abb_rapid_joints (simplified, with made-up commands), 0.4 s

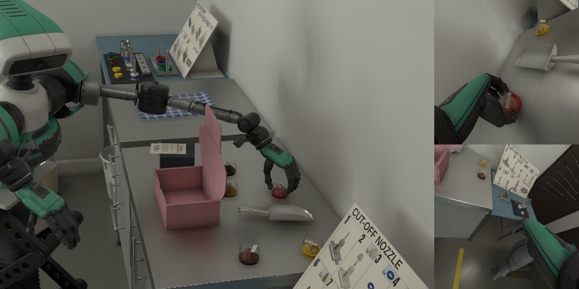R joints 52 135 -42 137 108 -39 18, 362 -390 1024, 0 0 -100, 100 0 0, 96, tips 15 -12 123, 21 106 124, 4 106 125, -13 107 122, -28 104 102. L joints 88 26 -77 39 81 -43 -4, 772 241 897, 13 -3 -99, -96 25 -13, 49, tips 15 -14 124, 21 -77 125, 4 -78 125, -12 -73 122, -27 -75 109. Torso joints 221. Base. Camera 1054 -1488 1851, -25 87 -43, 96 29 4
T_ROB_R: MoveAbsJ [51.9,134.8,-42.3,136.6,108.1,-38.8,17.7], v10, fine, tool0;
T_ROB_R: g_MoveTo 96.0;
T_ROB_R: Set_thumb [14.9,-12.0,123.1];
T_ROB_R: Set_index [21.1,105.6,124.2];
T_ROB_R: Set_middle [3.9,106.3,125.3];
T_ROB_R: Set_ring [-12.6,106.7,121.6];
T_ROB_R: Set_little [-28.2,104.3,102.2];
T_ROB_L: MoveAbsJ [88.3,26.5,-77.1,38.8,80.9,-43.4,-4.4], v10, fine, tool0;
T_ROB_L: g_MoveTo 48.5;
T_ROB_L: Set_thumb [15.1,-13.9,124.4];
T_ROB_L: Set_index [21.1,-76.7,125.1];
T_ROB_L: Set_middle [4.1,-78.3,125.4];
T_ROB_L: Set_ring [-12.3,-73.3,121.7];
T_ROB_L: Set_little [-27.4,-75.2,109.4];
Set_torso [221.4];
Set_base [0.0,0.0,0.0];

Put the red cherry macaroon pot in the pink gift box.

T_ROB_R: MoveAbsJ [52.0,134.8,-42.2,136.7,108.1,-38.8,17.7], v10, fine, tool0;
T_ROB_L: MoveAbsJ [88.4,29.5,-76.7,43.4,81.0,-44.2,-3.8], v50, fine, tool0;
T_ROB_L: g_MoveTo 32.6;
T_ROB_L: Set_thumb [16.0,-22.3,123.3];
T_ROB_L: Set_index [21.0,-70.7,124.1];
T_ROB_L: Set_middle [4.1,-74.2,124.4];
T_ROB_L: Set_ring [-12.3,-70.6,121.7];
T_ROB_L: Set_little [-27.4,-72.5,109.4];
Set_base [-0.1,0.0,0.0];
